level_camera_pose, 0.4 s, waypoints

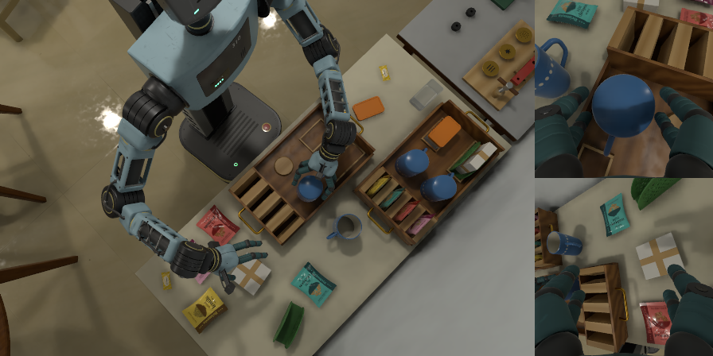R -75 1049 -77, 53 84 -8, -74 41 -54, 107, tips 19 -62 131, 19 61 131, -19 61 131, -19 -61 131. L 127 1146 149, -29 77 -57, -90 -1 44, 85, tips 19 51 131, 19 -50 131, -19 -52 132, -19 50 131. Base. Camera 2021, -1 99 15, 100 1 0
R481762231553584492426541446107t500500500i500500500m500500500r500500500 L532787287471577443410499544085t500500500i500500500m500500500r500500500 B500500500

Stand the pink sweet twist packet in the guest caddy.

R458773228524597500427518433106 L542772300473576441407494536095t500504500i500495500m500497500r500505500
